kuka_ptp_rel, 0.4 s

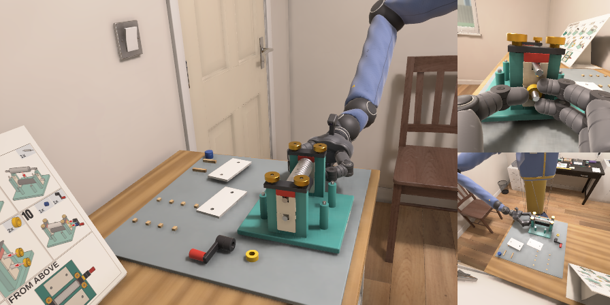R joints 59 65 -106 119 25 11 146, 658 -119 60, 50 87 -6, 87 -50 1, 9, tips 0 -18 159, 15 14 160, -15 13 160. Torso joints 716. Camera 778 612 429, 7 -92 -38, -100 -4 -8

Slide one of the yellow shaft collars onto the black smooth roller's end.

PTP_REL {A1 -0.01, A2 -0.07, A3 0.03, A4 -0.02, A5 -0.01, A6 -0.05, A7 0.00}
GRIP(7.5)
SET_thumb({thumb_x 0.0, thumb_y -2.3, thumb_z 0.9})
SET_index({index_x 0.0, index_y 3.4, index_z 1.5})
SET_middle({middle_x 0.0, middle_y 1.7, middle_z 0.7})
